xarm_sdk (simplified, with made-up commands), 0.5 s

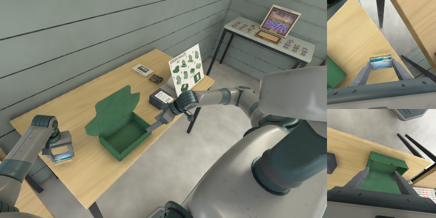R 516 -149 176, 40 34 -85, -43 89 15, 93. L 668 283 57, 0 0 -100, 29 96 0, 74. Base. Camera 109 257 910, 45 -52 -73, -63 -76 14
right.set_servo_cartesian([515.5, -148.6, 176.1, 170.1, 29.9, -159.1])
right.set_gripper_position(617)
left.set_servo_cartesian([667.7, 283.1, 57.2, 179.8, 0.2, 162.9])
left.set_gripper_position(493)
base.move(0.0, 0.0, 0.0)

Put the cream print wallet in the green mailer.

right.set_servo_cartesian([518.0, -219.7, 189.3, 173.9, 13.5, -171.8])
right.set_gripper_position(829)
left.set_servo_cartesian([596.8, 317.2, 94.6, 180.2, -0.4, 143.1])
left.set_gripper_position(419)
